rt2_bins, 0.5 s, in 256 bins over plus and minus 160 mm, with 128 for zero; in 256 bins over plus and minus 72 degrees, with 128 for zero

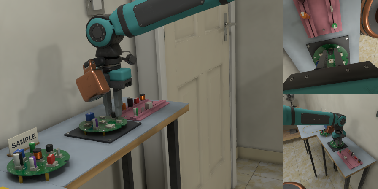R 679 31 42, 0 0 -100, -100 7 0, 21. Camera 151 875 342, 44 -86 -25, -89 -44 -7

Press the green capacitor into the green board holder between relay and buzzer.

0 125 122 152 128 128 128 206
